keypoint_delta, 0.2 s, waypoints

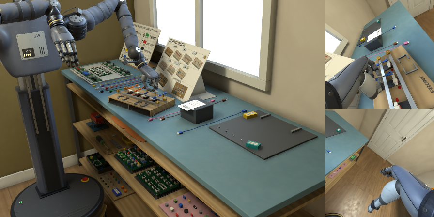R -385 376 1396, 0 100 0, 52 0 -86, 96, tips 15 -12 123, 21 106 124, 4 106 125, -13 107 122, -28 104 102. L -96 670 1781, 0 100 -4, -81 2 59, 0, tips 17 -36 107, 19 -54 108, 6 -45 64, -10 -42 58, -22 -41 52. Base. Camera 1544, -2 40 92, 100 5 0

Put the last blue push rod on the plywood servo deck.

R500500500t500500500 L507501493483497515491501510t500496498i501504498m500500500r500500500l501501501 B500500500
